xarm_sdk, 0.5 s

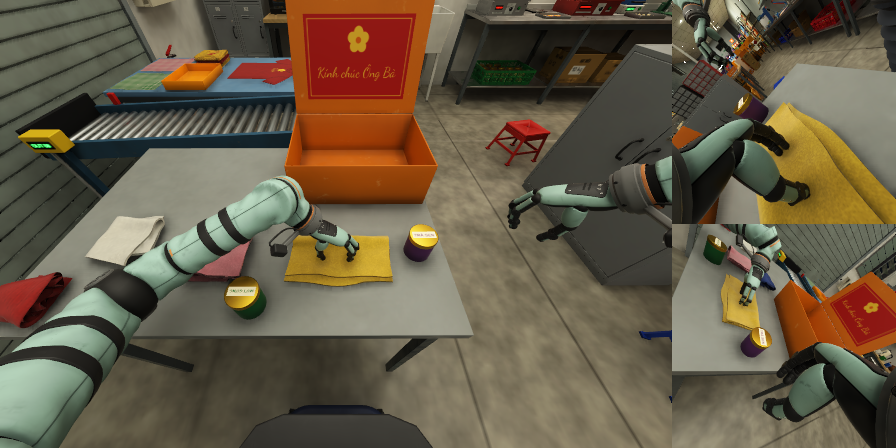R 461 -344 160, 0 0 -100, 71 71 -1, 30, tips 13 18 104, 18 61 105, 4 61 105. L 490 -1 19, -1 -4 -100, 1 100 -4, 49, tips 12 -8 104, 18 -69 105, 3 -70 105. Base. Head 0 36. Camera 211 -1 475, 64 0 -77, 0 -100 0
right.set_servo_cartesian([461.2, -344.3, 160.1, -179.6, 0.0, 135.0])
right.set_gripper_position(320)
right.move_thumb(12.7, 18.0, 104.3)
right.move_index(17.6, 60.9, 105.0)
right.move_middle(3.6, 61.0, 104.9)
left.set_servo_cartesian([490.5, -1.1, 19.2, -177.6, -0.3, 179.5])
left.set_gripper_position(514)
left.move_thumb(12.3, -7.9, 104.5)
left.move_index(17.9, -68.8, 105.1)
left.move_middle(3.3, -69.7, 105.5)
base.move(0.0, 0.0, 0.0)
head.move(0.1, 35.6)

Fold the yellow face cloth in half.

right.set_servo_cartesian([461.2, -344.2, 160.1, -179.6, 0.0, 135.0])
right.move_thumb(12.7, 18.1, 104.3)
right.move_index(17.4, 61.0, 104.8)
right.move_middle(3.6, 60.9, 104.9)
left.set_servo_cartesian([491.3, -1.8, 16.0, -177.6, -0.4, 179.5])
left.set_gripper_position(354)
left.move_thumb(13.1, -15.1, 104.5)
left.move_index(17.9, -60.1, 105.2)
left.move_middle(3.3, -60.8, 105.5)
